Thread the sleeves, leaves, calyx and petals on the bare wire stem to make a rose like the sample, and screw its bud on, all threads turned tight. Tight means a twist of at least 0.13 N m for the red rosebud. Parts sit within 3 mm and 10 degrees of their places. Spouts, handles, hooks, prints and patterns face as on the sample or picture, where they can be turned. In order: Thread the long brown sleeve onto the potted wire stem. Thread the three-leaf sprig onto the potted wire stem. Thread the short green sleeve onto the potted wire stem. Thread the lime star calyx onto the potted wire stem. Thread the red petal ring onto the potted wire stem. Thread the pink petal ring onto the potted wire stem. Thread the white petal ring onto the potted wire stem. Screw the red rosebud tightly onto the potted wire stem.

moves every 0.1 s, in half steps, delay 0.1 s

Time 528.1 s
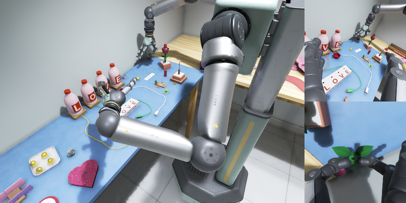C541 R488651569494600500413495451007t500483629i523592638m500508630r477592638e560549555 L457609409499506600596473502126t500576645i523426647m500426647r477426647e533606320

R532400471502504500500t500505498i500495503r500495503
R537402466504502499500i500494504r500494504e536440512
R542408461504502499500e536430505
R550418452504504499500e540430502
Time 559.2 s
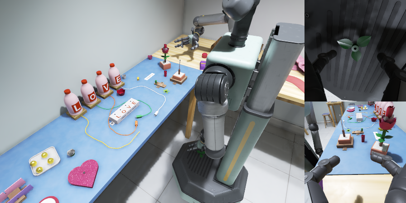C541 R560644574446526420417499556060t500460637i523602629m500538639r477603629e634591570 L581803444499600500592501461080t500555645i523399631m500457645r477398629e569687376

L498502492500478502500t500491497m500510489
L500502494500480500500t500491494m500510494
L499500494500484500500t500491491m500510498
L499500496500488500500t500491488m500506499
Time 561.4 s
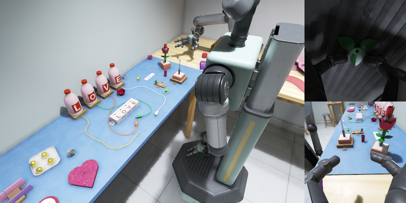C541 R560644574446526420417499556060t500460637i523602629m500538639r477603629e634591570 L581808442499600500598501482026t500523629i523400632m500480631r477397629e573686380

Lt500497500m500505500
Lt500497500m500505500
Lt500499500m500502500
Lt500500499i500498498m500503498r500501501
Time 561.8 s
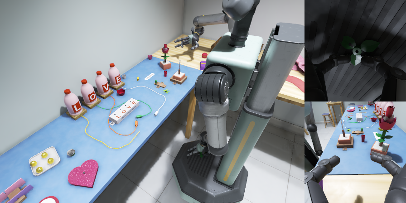C541 R560644574446526420417499556060t500460637i523602629m500538639r477603629e634591570 L581808442499600500598501482017t500520629i523400632m500485631r477397629e573686380

Lt500498498i500501500m500504497r500506505
Li500503502
L500496498t500496498i500503503m500505498r500506505
L500486498i500502501r500506505
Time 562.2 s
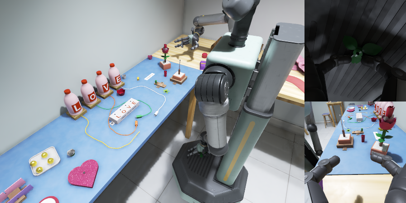C541 R560644574446526420417499556060t500460637i523602629m500538639r477603629e634591570 L581808442499600500598501482016t500520629i523404635m500486630r477401632e573686380

L500480498t500497499i500501501m500504499r500506505
L500480498t500498499m500502499r500506504
L500482498i500502501r500501501e492500485
L502482500i500499499r500498498
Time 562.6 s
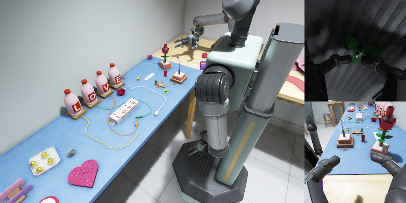C541 R560644574446526420417499556060t500460637i523602629m500538639r477603629e634591570 L581805442499600500598501482015t500519629i523406636m500486630r477407638e573686377

L500484500r500499499
Li500501500r500498498
hold
hold
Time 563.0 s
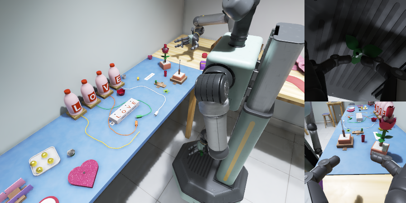C541 R560644574446526420417499556060t500460637i523602629m500538639r477603629e634591570 L581802442499600500598501482015t500519629i523406636m500486630r477410639e572686375

hold
R501496496 L500496500
R501488496e498490500 L500490500e500490500
R499478496e498478500 L500480498e500480502
R499468496e496468501 L500470498e500468502
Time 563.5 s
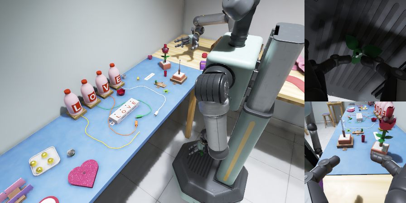C541 R560643574446526420417499556060t500460637i523602629m500538639r477603629e634590570 L581801442499600500598501482015t500519629i523409638m500486630r477410639e572685375

R501458496e498460500 L500460500e500462500
R501448498e498452500 L502450500e501458496
R499448496e498450499 L501448498e500458494
R499454496e498454500 L500454498e500458498
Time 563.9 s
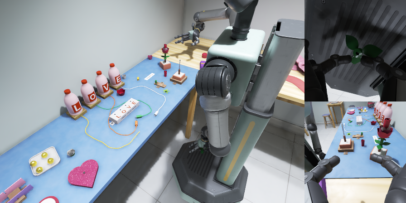C541 R560636574446526420417499556060t500460637i523602629m500538639r477603629e634582570 L581794442499600500598501482015t500519629i523409638m500486630r477410639e572677374

R501458496e498458500 L500460498e499460502
R501458496e498458500 L500458500e500458502
R501456496e498458500 L500458500e500458502
R499454496e498456500 L500456500e500458500
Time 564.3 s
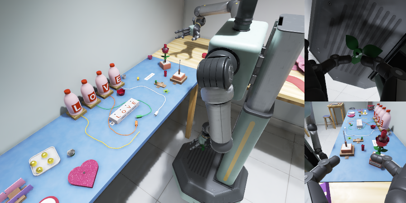C541 R560625574446526420417499556060t500460637i523602629m500538639r477603629e634573570 L581783442499600500598501482015t500519629i523409638m500486630r477410639e572668374

R499458496e496458501 L500460498e500460502
R499458496e498458500 L500460498e500460500
R501460496e498460500 L500462500e500460502
R501458496e498458500 L500460500e500460502
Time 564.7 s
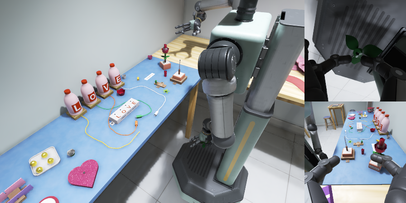C541 R560616574446526420417499556060t500460637i523602629m500538639r477603629e634564570 L581774442499600500598501482015t500519629i523409638m500486630r477410639e572659373

R501458496e498458500 L500458498e500460500
R499458496e496458501 L501458498e500460500
R499460496e496460501 L501462498e500460502
R501460496e498460500 L500462500e501460504
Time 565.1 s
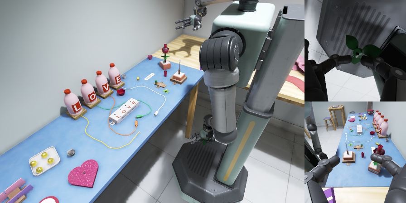C541 R560607574446526420417499556060t500460637i523602629m500538639r477603629e634555570 L581765442499600500598501482015t500519629i523409638m500486630r477410639e572651373

R501460496e498460500 L500460500e499460502
R501458496e498458500 L500458500e499460502
R499460496e496460501 L500462498e501460504
R499468496e496464501 L500470498e502460508
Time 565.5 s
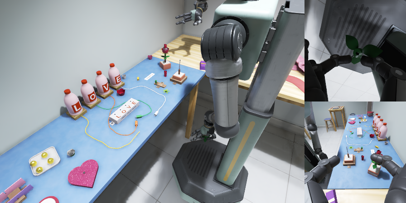C541 R560599574446526420417499556060t500460637i523602629m500538639r477603629e634546570 L581756442499600500598501482015t500519629i523409638m500486630r477410639e572642374

R501478496e498474500 L501480498e500470508
R501490496 Le499486504
L500496500
hold
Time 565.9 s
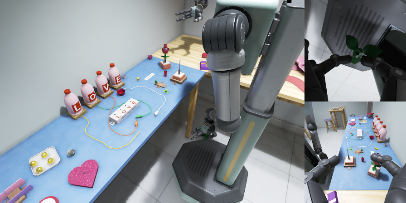C541 R560594574446526420417499556060t500460637i523602629m500538639r477603629e634541570 L581752442499600500598501482015t500519629i523409638m500486630r477410639e572636375

hold
L501498498
hold
L502486500506500499500
L500470502514500499500
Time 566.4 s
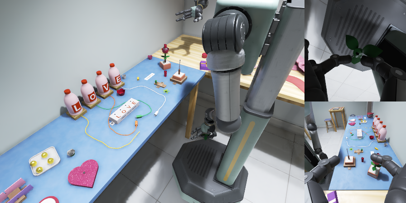C541 R560594574446526420417499556060t500460637i523602629m500538639r477603629e634541570 L581752442499600500598501482015t500519629i523409638m500486630r477410639e572636375

L500452502524500496500
L499440504530500495500
L499430504533500494500
L498426507536500495500i500501501m500503499e490472418
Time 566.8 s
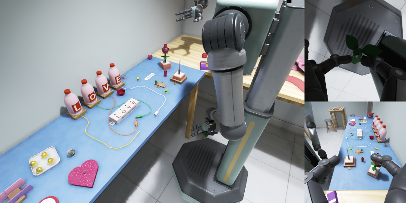C541 R560594574446526420417499556060t500460637i523602629m500538639r477603629e634541570 L581743443502599515598501482015t500519629i523409638m500486630r477409639e572633362

L497422505536500495500t500497499i500502502m500504499r500496497e485470423
L498420507536500495500i500504503m500505498r500497498e482468428
L498418507535500493500i500505503r500498498
L494416508537500493500t500496499i500503502m500506498r500498499
